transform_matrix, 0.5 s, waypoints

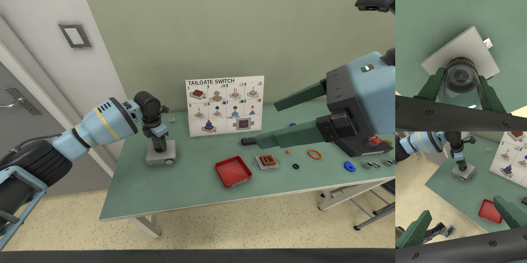R 347 -133 416, 37 57 -73, 82 -58 -4, 110. L 569 171 93, -1 0 -100, -65 -76 1, 57. Base. Camera 171 0 564, 71 0 -71, -1 -100 0
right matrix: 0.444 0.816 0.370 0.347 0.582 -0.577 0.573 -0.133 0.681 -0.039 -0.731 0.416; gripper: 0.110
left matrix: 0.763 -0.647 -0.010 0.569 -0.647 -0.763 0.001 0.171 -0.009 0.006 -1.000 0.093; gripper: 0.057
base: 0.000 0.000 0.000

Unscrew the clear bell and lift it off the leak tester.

right matrix: 0.444 0.816 0.370 0.347 0.582 -0.577 0.573 -0.133 0.681 -0.039 -0.731 0.417
left matrix: 0.919 0.395 -0.012 0.569 0.395 -0.919 0.003 0.171 -0.010 -0.007 -1.000 0.093; gripper: 0.047
